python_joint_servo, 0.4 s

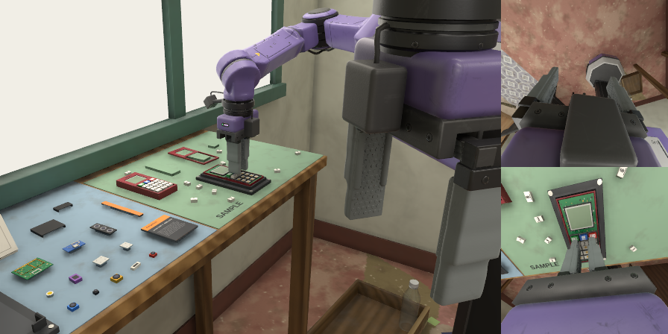R joints 131 88 36 128 55 95 60, 379 -349 42, 0 0 -100, -76 -65 0, 18. L joints 161 -14 -30 101 46 -82 -10, 462 362 275, 0 0 -100, 0 -100 0, 94. Torso joints 691. Base. Camera 640 590 432, -27 -89 -37, -96 29 1
right.servo_j([2.294, 1.534, 0.633, 2.227, 0.952, 1.662, 1.055])
right.gripper.move(0.018)
left.servo_j([2.805, -0.245, -0.526, 1.770, 0.812, -1.439, -0.182])
left.gripper.move(0.094)
torso.move(0.691)
base.move(0.000, 0.000, 0.000)

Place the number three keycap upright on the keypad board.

right.servo_j([2.193, 1.304, 0.729, 2.041, 1.149, 1.538, 1.062])
right.gripper.move(0.023)
left.servo_j([2.802, -0.244, -0.525, 1.768, 0.812, -1.438, -0.182])
